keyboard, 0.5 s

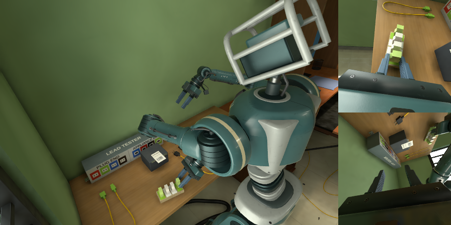R 20 514 878, -65 71 -29, 42 1 -91, 54. L -16 765 563, -68 66 -31, -42 0 91, 27. Base. Camera 814, -5 54 84, 100 9 0

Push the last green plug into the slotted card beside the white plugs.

L> f10 x27
